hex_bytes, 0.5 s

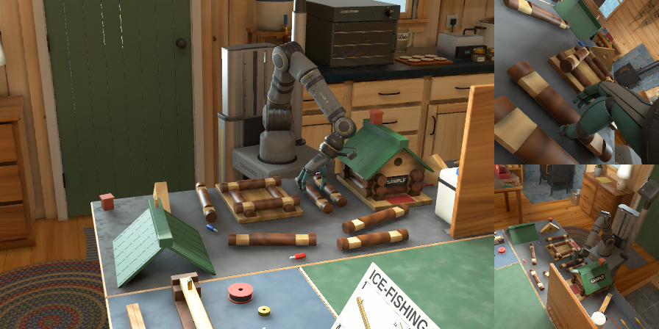R 214 737 1732, 0 100 0, -96 0 -30, 47, tips 13 9 105, 17 69 106, 3 69 105. Base. Camera 1573, 0 35 94, 100 0 0

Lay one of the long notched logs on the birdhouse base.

7F9802841800800800691800800800800800800800800800800800800
